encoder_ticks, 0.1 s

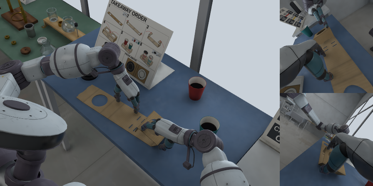R joints 89 65 -56 119 131 -49 -61, 589 -107 58, 0 53 -85, 0 85 53, 53, tips 21 7 153, 22 108 154, 9 54 93. L joints 101 46 -59 108 94 -78 -33, 680 102 27, 0 7 -100, -2 100 7, 53, tips 22 -7 153, 21 -108 155, 8 -55 93. Torso joints 269. Base. Camera 9 -501 1067, 54 42 -73, 62 -79 0
3055,2783,1407,3401,3538,1495,1354,53,21,7,153,22,108,154,9,54,93,3201,2570,1373,3278,3122,1156,1674,53,22,-7,153,21,-108,155,8,-55,93,269,0,0,2048

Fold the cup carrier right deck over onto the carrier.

3134,2759,1361,3417,3426,1468,1485,54,21,7,153,21,108,155,9,54,93,3203,2567,1364,3277,3111,1149,1678,54,22,-8,153,22,-109,155,8,-55,93,269,0,0,2048
